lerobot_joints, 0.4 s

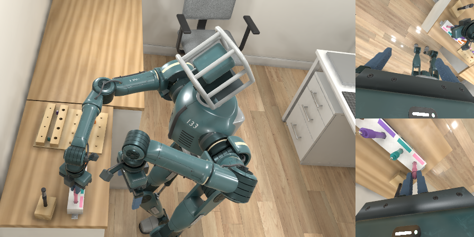R joints 91 3 -99 61 -85 83 23, 533 21 136, 0 0 -100, -58 82 0, 12. L joints 148 39 -125 84 -49 101 -144, 439 254 450, 0 0 -100, 0 -100 0, 110. Torso joints 405. Base. Camera 734 791 1428, -41 -55 -72, -89 42 19
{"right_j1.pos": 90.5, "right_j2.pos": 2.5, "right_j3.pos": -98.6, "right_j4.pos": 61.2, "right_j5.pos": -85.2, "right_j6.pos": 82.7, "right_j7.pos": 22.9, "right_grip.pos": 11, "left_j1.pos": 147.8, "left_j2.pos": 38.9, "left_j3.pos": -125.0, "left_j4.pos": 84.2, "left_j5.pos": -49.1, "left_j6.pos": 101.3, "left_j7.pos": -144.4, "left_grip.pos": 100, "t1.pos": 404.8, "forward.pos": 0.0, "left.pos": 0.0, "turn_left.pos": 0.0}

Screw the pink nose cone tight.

{"right_j1.pos": 91.0, "right_j2.pos": 2.1, "right_j3.pos": -99.6, "right_j4.pos": 60.8, "right_j5.pos": -84.5, "right_j6.pos": 82.4, "right_j7.pos": 79.4, "right_grip.pos": 0, "left_j1.pos": 147.8, "left_j2.pos": 38.9, "left_j3.pos": -125.0, "left_j4.pos": 84.1, "left_j5.pos": -49.1, "left_j6.pos": 101.3, "left_j7.pos": -144.4, "left_grip.pos": 100, "t1.pos": 404.7, "forward.pos": -0.2, "left.pos": -0.1, "turn_left.pos": 0.0}
